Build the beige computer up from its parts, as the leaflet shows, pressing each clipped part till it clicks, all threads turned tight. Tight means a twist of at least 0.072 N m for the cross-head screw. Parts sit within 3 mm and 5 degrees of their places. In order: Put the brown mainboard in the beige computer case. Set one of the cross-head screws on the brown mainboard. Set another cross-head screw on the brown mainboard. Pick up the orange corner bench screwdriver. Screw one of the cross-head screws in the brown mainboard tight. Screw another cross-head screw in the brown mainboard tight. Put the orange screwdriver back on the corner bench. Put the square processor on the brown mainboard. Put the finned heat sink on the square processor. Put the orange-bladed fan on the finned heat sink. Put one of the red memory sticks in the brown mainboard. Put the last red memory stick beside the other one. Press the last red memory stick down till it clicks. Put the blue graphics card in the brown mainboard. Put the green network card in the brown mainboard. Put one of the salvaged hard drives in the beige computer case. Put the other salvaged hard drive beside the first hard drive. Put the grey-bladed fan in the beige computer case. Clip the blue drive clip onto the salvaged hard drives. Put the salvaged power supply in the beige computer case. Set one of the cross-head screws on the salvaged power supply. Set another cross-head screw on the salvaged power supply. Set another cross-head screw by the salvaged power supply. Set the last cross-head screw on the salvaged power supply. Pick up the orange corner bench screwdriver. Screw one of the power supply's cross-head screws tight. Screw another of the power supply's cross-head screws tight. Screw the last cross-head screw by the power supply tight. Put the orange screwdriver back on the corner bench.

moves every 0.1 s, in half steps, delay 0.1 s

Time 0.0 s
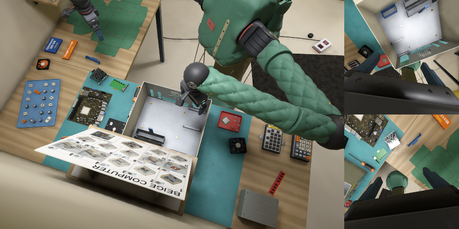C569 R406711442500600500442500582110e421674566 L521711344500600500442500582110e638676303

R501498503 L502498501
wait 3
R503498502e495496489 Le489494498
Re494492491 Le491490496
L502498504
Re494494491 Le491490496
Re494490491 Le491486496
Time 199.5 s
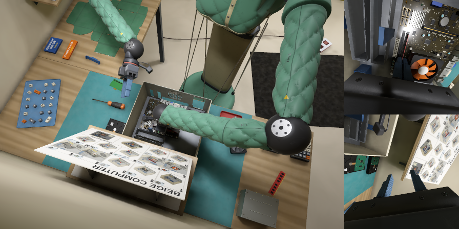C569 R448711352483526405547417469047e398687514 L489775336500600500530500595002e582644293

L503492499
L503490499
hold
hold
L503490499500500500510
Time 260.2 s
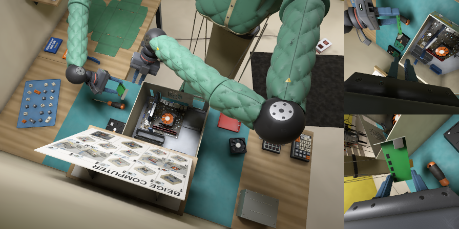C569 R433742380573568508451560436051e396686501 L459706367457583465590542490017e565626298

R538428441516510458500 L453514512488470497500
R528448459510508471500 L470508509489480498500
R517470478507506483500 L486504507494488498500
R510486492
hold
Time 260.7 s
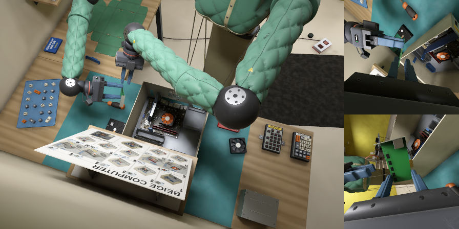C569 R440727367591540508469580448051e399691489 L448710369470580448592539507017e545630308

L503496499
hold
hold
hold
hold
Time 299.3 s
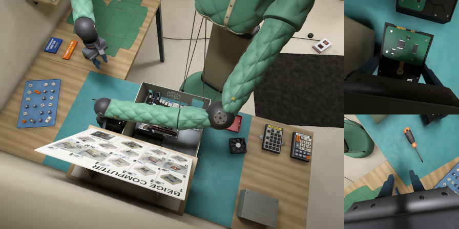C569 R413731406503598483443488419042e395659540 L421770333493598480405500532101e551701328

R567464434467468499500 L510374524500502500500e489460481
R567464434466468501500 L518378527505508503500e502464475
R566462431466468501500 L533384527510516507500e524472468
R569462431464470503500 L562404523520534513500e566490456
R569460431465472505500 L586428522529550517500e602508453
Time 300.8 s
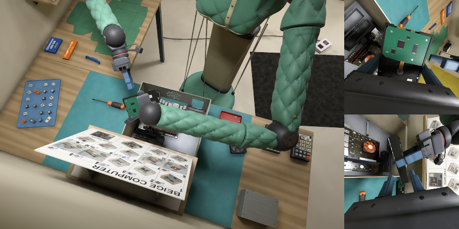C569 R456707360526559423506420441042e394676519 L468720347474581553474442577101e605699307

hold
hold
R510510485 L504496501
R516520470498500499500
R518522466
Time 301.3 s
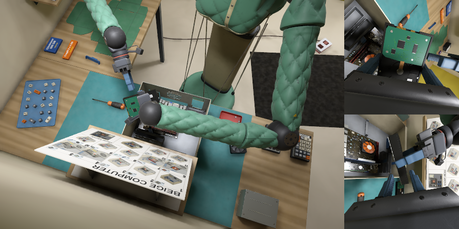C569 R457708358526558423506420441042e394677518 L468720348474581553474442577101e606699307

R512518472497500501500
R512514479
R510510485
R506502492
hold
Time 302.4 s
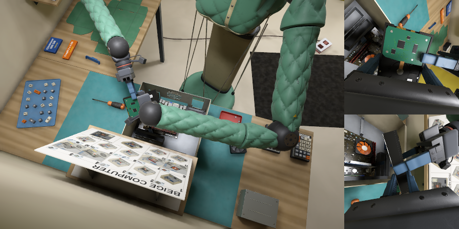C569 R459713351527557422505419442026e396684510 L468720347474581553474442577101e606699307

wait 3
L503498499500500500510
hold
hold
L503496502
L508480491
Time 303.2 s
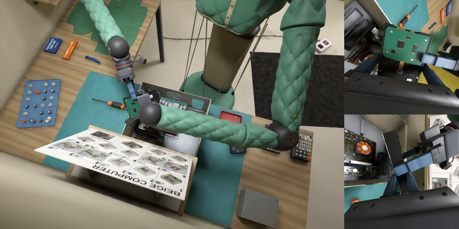C569 R459713351526558423506419442026e396684510 L468720347474581553474442577110e606699307

L519452472
L539438456496502499500
L564448456489502495500
R508510484513508502500 L591466462480504491500
R511534455538524504500 L612484470472504488500
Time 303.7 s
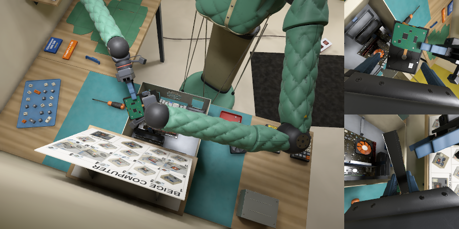C569 R459714351526559423506420441026e396684510 L477709339477584548473447580110e611692303

R515550431557536505500 L626500472468506486500
R517554422562540505500 L629504469467506485500e585450485
R517554422563540507500 L632502469465506484500
R517550429562540505500 L629500474465506484500
R515550438555534504500 L624500478467506485500
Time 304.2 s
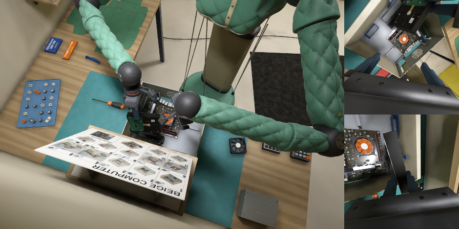C569 R462728333501591459484460410026e401690471 L509709331490597522473476593110e635679298

R509554448542524502500 L613496480470506487500
R500558461529514500500 L589496486476506489500
R492552473516506498500 L552496494484504492500
R492540483508502498500 L523498499
R494526491 L506498502497500498500
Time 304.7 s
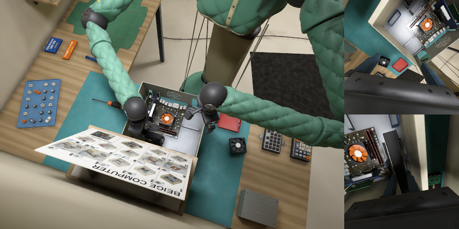C569 R463743321496599489470488405026e412692443 L533709326499600501476499597110e654671299

R498508496501500498500
R500498500
hold
R501494503
hold
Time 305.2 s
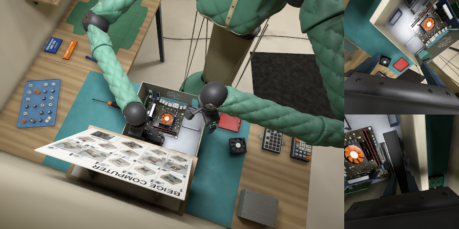C569 R463746319497599490470490405026e413693441 L533709325500600500475500597110e655670300

hold
hold
R497494505 L497498505
R496492507 L494498506
hold
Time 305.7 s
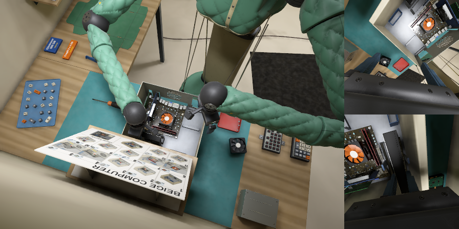C569 R462746320497599490470490405026e413693441 L533709326500600500476500597110e655670300

hold
R501494503
hold
R499498502
R497508498500498500500
R495516497502498501500
R498514499e507500486
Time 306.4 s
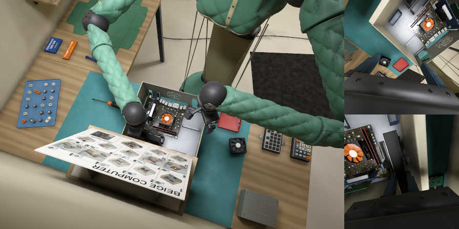C569 R462747320496599490471490405026e413693441 L532709326500600500475500597110e654671300

R501508503
R501500503
hold
hold
hold
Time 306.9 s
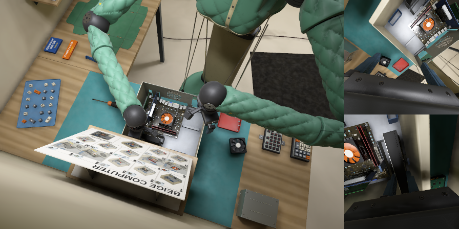C569 R461750319496600491471490405026e414693441 L532709326500600500476500597110e654671299

hold
hold
R501494503
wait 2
R501512498504500498500
R499530494509500497500
R498542496509500497500
R498542499
R499530502
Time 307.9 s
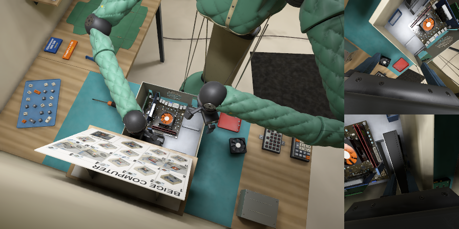C569 R461757318497600496471496404026e416695438 L532709326500600500476500597110e654671300

R501516503
R499502504
hold
R501496503500500500500
hold
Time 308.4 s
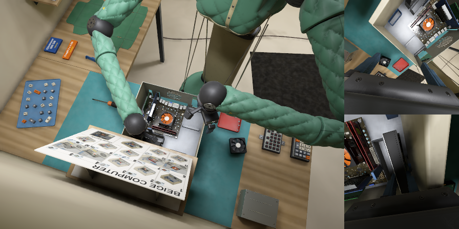C569 R461762318498600496471496404026e417697438 L532709326500600500476500597110e654671299

R501496503500500500510
R501496503500500500506
hold
hold
R499496504 L497496505500504500460
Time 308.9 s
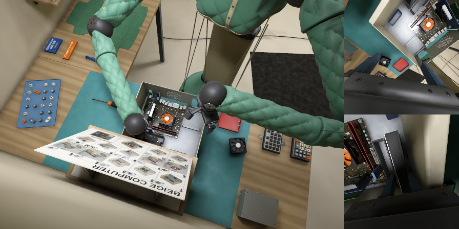C569 R461762318498600497471496404032e418697438 L532709326500600500475500597110e654671299

R499480504 L486496510499528504460
R500460507497500501500 L473494515499554512460
R503444514491500503500 L465492520500568514500
R505438528484500506500 L462490520500570514460e478496493
R509434544482500505500 L464490521498570513472
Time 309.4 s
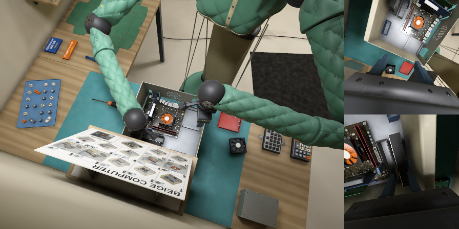C569 R462754319496600492471491405032e415695440 L527709328492600502514499599070e652671299

R502434554483500503500 L465490520497568515500
R468432551 L465492520497568515500
R429432541498500496500 L464492517496568517500
R406430535502500494500e459452547 L464494517493568517500
R402430538503500495540 L463494519492568519500
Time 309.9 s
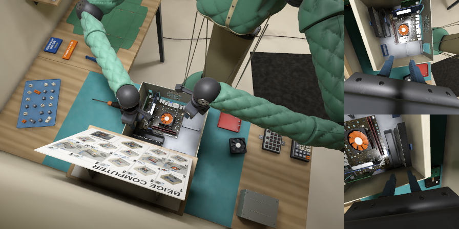C569 R453736331496598483471482406032e405690454 L517707333481598507569508572042e648670298

R405428537503500495540 L465492520490568518500
R407432538503500492540 L468490519489568519500
R404440534505500486540 L468490519488566521500
R402452528509498480540 L465492520488564521500
R401478510512498475528 L465492520485564522500
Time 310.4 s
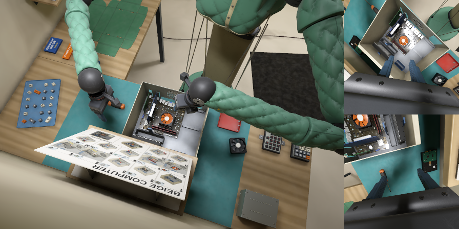C569 R427720340504599486470488405093e396678469 L508706337471595513595527517042e645671297

R406508489512500475500 L466492518483566522500
R428546463506500485500 L468492515482564524500e478500497
R450574442 L468490515482562524500
R462588431499500504500 L467490516480562525500
R466588429498500506500 L468490519478562526500
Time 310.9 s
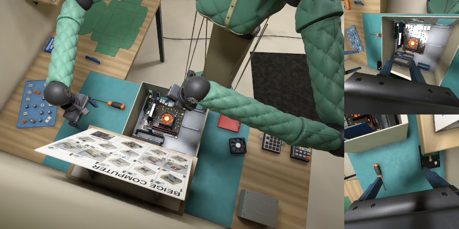C569 R407729332519598493470499405110e397678465 L498704341461590519580543458042e640672296

R470582424e543522404 L468490519476562528500
R473576419e550516394 L470490519476560528500
R480570409 L472492517479556524500
R485564405500502500500 L474492516483548522500
R491558407501500498500 L482492512487534515500
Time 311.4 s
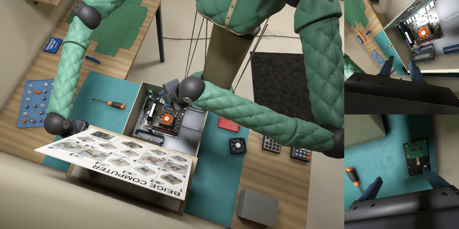C569 R399751310518598493470499405110e407683443 L490703345453585525534543417042e636673296

R493548418501500498500 L493494507493520510500
R498530443 L497496505
R501512470
R501502491
R501498503 L500496507498500499500
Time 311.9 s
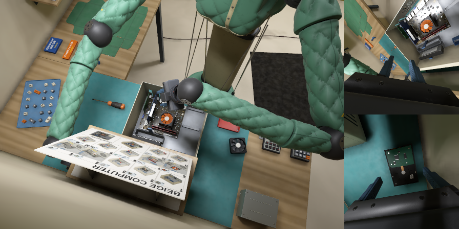C569 R397760293520598494470501405110e422683419 L488702346451583527520542411042e635674296

hold
hold
L500498500
hold
L502498501
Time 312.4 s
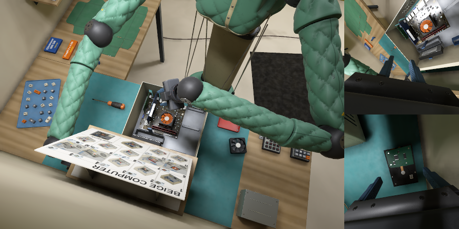C569 R397761293520598494470500405110e423683418 L488702346451583527521541411042e635673296

L502498501
hold
hold
hold
hold
R501526503
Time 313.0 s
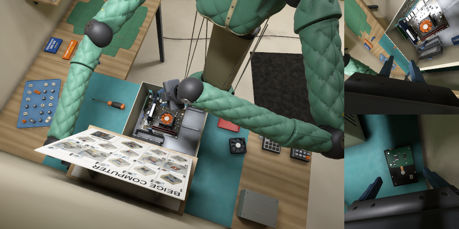C569 R397760293520598494470500405110e423683418 L488702346451583527521541411042e635673296

R502556504
R506572506
R504564505
R507556504500500500500
R508546506
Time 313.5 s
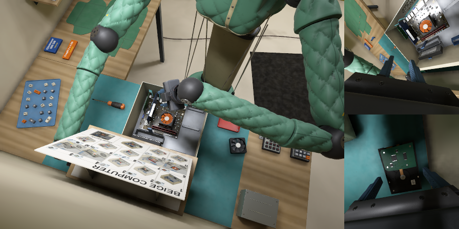C569 R398774293520598494470500405110e429688414 L488702345451583527521541411042e635673296

R511530505
R507516507
R504504505
hold
R504494505
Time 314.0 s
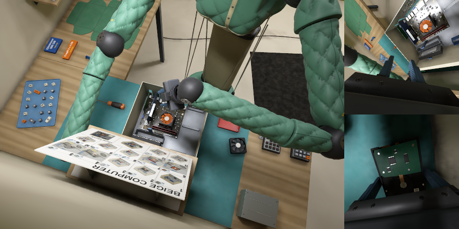C569 R399783293520598494470500405110e434690410 L488702346451583527521541411042e635673296

R503494507500500500460
R503494507500500500460
R503492507498500499460
R502492508498502499490
R502492508500502500490
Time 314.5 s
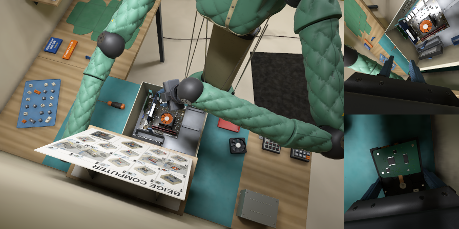C569 R399783293520598494470501405101e435690409 L488702346451583527521541411042e635673296

R503492507500500500490
hold
hold
hold
hold
R502466508498500499500 L483498503508494496500
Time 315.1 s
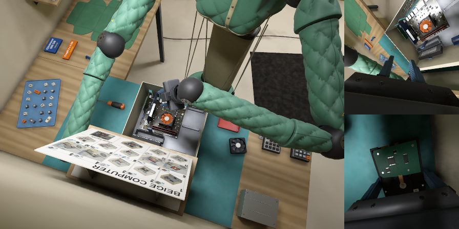C569 R399783293520598494470501405101e435690409 L488702346451583527521541411042e635673296

R504440512497496498500e483478503 L466502504514486493500
R508426532490482490500 L458502505516484491500
R517420553482468483500 L462502506516486491500
R523418573479460478500 L463500504516486491500
R531414579474454475500 L462502506516486491500
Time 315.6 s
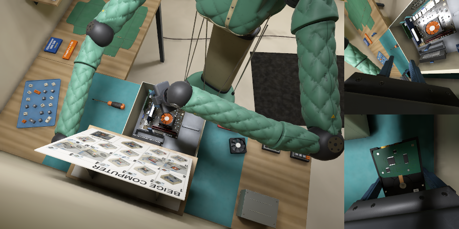C569 R402769300528595490485494401101e421690425 L480703345453582532533550420042e627676296

R535412587472450474500 L462502503516484491500
R535410587469448474500 L458504501518484491500
R535412584465450474500e472510577 L460504499518484491500
R534410588462452474500e474512581 L457504500518484491500
R537412588461454476500e482514577 L458502501517484490500e449510504
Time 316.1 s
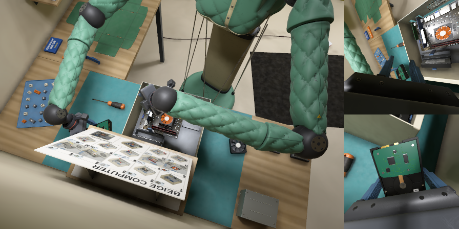C569 R411747322554583483524466409101e408694454 L469705346456581539548558435042e616679297

R543410590458454476500e489518573 L458502501517484490500e451510505
R559420581460460478500e498522564 L460500502517484492500e453512509
R582434572465466481500e505528557 L461502500518482491500
R594452557471474483500e511530541 L464502500517484492500
R598464545476480486500 L467502499514486493500
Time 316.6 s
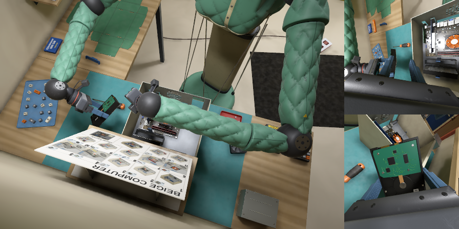C569 R426729343573565480543433439101e404699478 L457706346457578545563562453042e606681298

R581474531482486490500 L474502499512488493500
R554484520489490495500 L484498499508492496500
R526488508495496497500 L494498498
R512492503
R506494502498500499500
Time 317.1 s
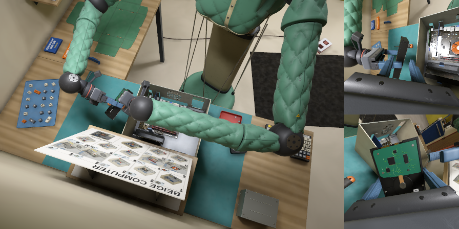C569 R440725349579558480543424451101e406704486 L452707345457576548568563463042e600683299

L503496502
hold
hold
L504496501
R506496499 L507496500
R507498497
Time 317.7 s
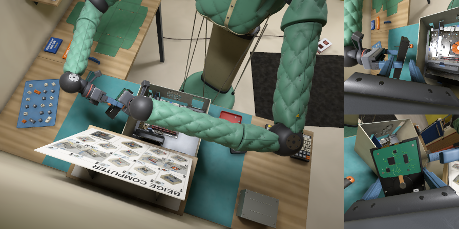C569 R440725349579558480543424452101e406704487 L452707346456576548568563462042e600683299

hold
hold
hold
L495512511
L486528517501500498500
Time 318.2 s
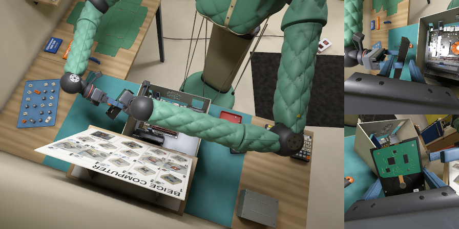C569 R441725348579558480543424452101e407704486 L452707345456576548568563462042e600683299

R502494501 L484534520
L487526515
L493520514
L494516513
hold
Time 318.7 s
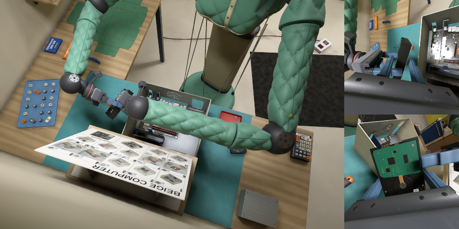C569 R441725348579558480543424452101e407704486 L448715350457576549569562463042e596687302

L502500504
hold
L504498501500500500460
L503496499500500500460
L503496499500500500460
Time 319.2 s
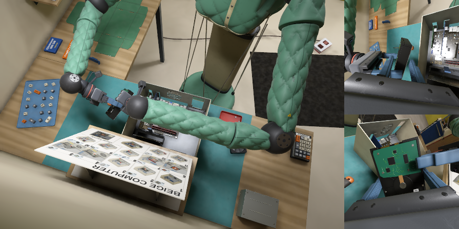C569 R441725349579558480543424452101e407704486 L447716350457576548569562463042e595688302

L503496499500500500460
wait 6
R504496501500500500510
hold
hold
hold
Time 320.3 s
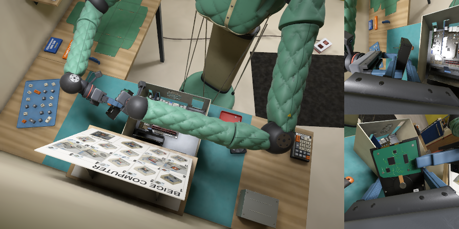C569 R441725348579558480543424452109e407704486 L447716350457576549569562463026e595688302

R489488505
R469472510
R454462515 L503494502
R454462515
R464468510e489480488 L519484489500488493500
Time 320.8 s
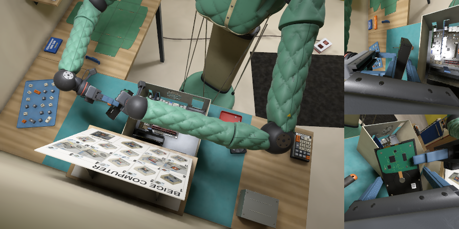C569 R435720350579558480543424452110e405702487 L447716350458577548569562463026e595688302

R479478505 L549462463504466476500
R493488503 L571446445505450465500e540442469
L578442442504446462500e537436470
L572450447504444462500e527446477
L556470456505442465500e517460485
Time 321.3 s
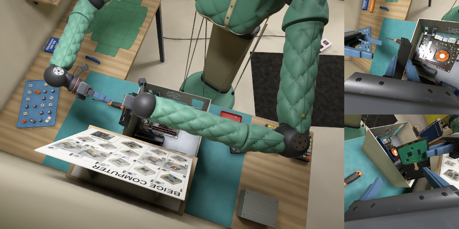C569 R429716351579558480543424452110e403698488 L459708341463585538589544489026e603677296

L539494464504440466500e504472491
L524514472500440468500
L513532477497438472500
L504548483496436473500
L495558489495438475500
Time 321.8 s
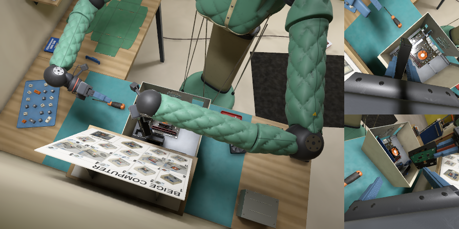C569 R429716352579558480543424452110e403698488 L468708331474594521590515541026e606669294

L491564492494436474500
L490568493492436476500
L491568496492436476500
L491570496492440476500e438526521
L492574497493446478500e441530523
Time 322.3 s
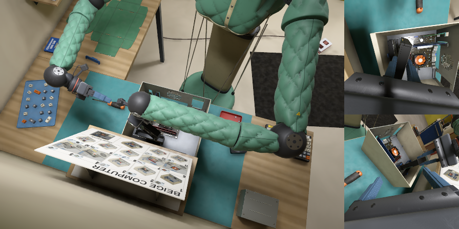C569 R429716351579558480543424452110e403698488 L466726328490599505554502584026e595674297

L494568498495462487500e457530521
L500562500497482493500e473530518
L503542502e484522513
L506524502e487516508
L504508501500500500500e487508505
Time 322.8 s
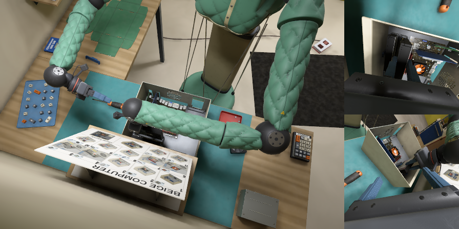C569 R429716351579558480543424452110e403698488 L464744328500600500529500596026e588681301

hold
hold
hold
hold
L503506499498498499500
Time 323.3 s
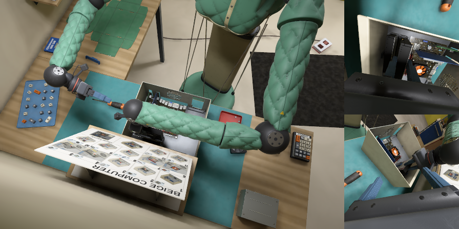C569 R429716352579558480543424452110e403698488 L464746328500600500529500596026e588682301

L501516498
L503518499
L503510499498500499500
hold
hold
